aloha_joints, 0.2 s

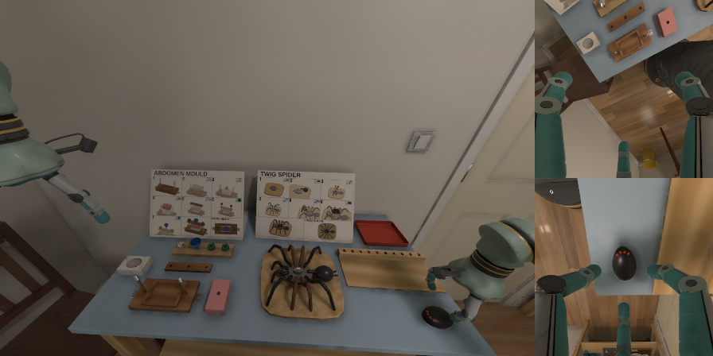R joints 107 84 -119 106 -118 92 -152, 374 -496 99, 0 2 -100, 84 -54 -1, 70, tips 0 -43 147, 37 22 147, -37 21 147. L joints 148 66 -118 105 -116 140 -105, 367 398 397, 0 0 -100, 0 -100 0, 142, tips 0 82 147, 71 -41 147, -71 -41 147. Torso joints 367. Base. Camera 114 0 628, 87 1 -50, 1 -100 0
[2.579, 1.147, -2.064, 1.836, -2.016, 2.436, -1.837, 1.00, 0.000, 0.082, 0.147, 0.071, -0.041, 0.147, -0.071, -0.041, 0.147, 1.865, 1.457, -2.077, 1.858, -2.066, 1.611, -2.659, 0.49, 0.000, -0.043, 0.147, 0.037, 0.022, 0.147, -0.037, 0.021, 0.147, 0.367, 0.000, 0.000, 0.000]

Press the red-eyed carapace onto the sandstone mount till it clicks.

[2.570, 1.151, -2.061, 1.841, -2.016, 2.428, -1.829, 1.00, 0.000, 0.082, 0.147, 0.071, -0.041, 0.147, -0.071, -0.041, 0.147, 1.804, 1.442, -2.146, 1.808, -2.041, 1.457, -2.743, 0.49, 0.000, -0.043, 0.147, 0.037, 0.022, 0.147, -0.037, 0.021, 0.147, 0.370, 0.000, 0.000, 0.000]
